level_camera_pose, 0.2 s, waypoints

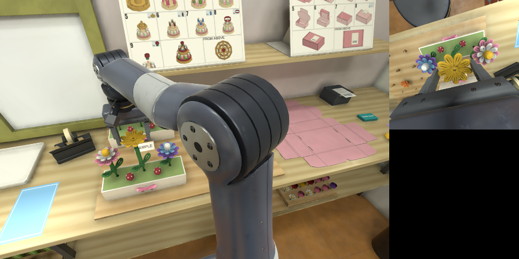R -187 394 410, -1 100 1, -96 -1 -29, 76. Base. Head -14 41. Camera 634, 0 66 75, 100 0 0
R453599352499600501404499471076 B500500500 E500500

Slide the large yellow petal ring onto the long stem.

R453600352499600501404499471072
